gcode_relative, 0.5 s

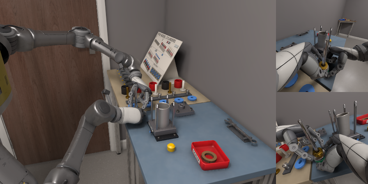R 618 51 16, 31 75 -59, 92 -38 0, 26, tips 14 20 134, 17 78 135, 7 48 68, -11 47 60. L 622 57 49, -42 -44 -79, -72 69 0, 25, tips 14 -22 134, 16 -78 135, 7 -49 68, -12 -46 60. Base. Camera 444 -740 500, 21 89 -42, 97 -24 -2

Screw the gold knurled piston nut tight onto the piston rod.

T1 G91 G1 X0.2 Y-0.5 Z-0.1 A0.0 B0.0 C0.0 S11.3
T2 G91 G1 X-1.8 Y0.1 Z0.4 A0.0 B0.6 C16.7 S25.8
T2 M100 (thumb) 0.5 -1.3 0.0
T2 M100 (index) -0.1 -1.2 0.0
T2 M100 (middle) 0.0 0.5 8.7
T2 M100 (ring) 0.3 1.5 7.8
